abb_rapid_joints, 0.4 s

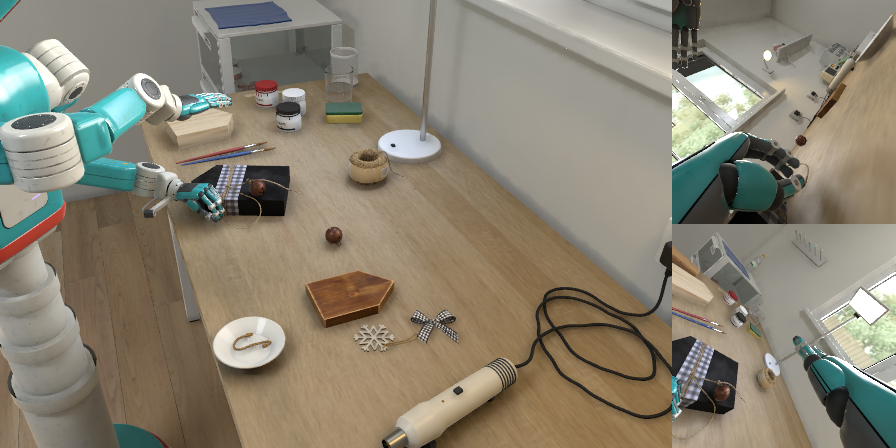R joints 99 -12 -94 91 -123 34 -136, 244 250 233, 7 37 -92, 15 91 38, 19, tips 36 69 49, 18 95 64, 3 101 67, -11 96 64, -27 82 55. L joints -33 2 36 101 -52 36 68, 219 292 22, 71 3 -71, -71 -3 -71, 4, tips 10 -24 82, 16 -38 83, 4 -38 83, -7 -26 44, -14 -26 39. Torso joints 333. Camera 853 -563 708, -33 76 -56, 92 40 -1
T_ROB_R: MoveAbsJ [99.3,-12.0,-93.8,91.2,-123.5,33.6,-136.4], vmax, fine, tool0;
T_ROB_R: g_MoveTo 19.0;
T_ROB_R: Set_thumb [36.4,69.0,48.6];
T_ROB_R: Set_index [17.6,94.7,63.7];
T_ROB_R: Set_middle [2.8,101.1,67.1];
T_ROB_R: Set_ring [-11.2,95.9,63.9];
T_ROB_R: Set_little [-26.7,82.1,55.2];
T_ROB_L: MoveAbsJ [-33.2,2.2,36.4,101.0,-52.4,36.0,68.4], vmax, fine, tool0;
T_ROB_L: g_MoveTo 3.8;
T_ROB_L: Set_thumb [10.1,-23.9,82.1];
T_ROB_L: Set_index [16.0,-37.7,82.5];
T_ROB_L: Set_middle [4.2,-37.5,82.6];
T_ROB_L: Set_ring [-6.5,-26.4,43.6];
T_ROB_L: Set_little [-14.2,-26.1,39.5];
Set_torso [333.4];

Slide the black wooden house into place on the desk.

T_ROB_R: MoveAbsJ [99.4,-12.1,-93.8,91.1,-123.4,33.6,-136.5], vmax, fine, tool0;
T_ROB_R: g_MoveTo 19.4;
T_ROB_R: Set_thumb [36.5,69.4,48.8];
T_ROB_R: Set_index [17.3,94.2,63.7];
T_ROB_R: Set_middle [2.7,101.1,67.0];
T_ROB_R: Set_little [-26.8,82.4,55.4];
T_ROB_L: MoveAbsJ [-32.6,3.6,37.4,99.2,-51.6,36.9,68.7], vmax, fine, tool0;
T_ROB_L: g_MoveTo 3.5;
T_ROB_L: Set_thumb [10.2,-24.3,82.3];
T_ROB_L: Set_index [16.0,-37.8,82.6];
T_ROB_L: Set_middle [4.2,-37.7,82.6];
T_ROB_L: Set_ring [-6.5,-26.3,43.2];
T_ROB_L: Set_little [-13.8,-26.2,38.8];
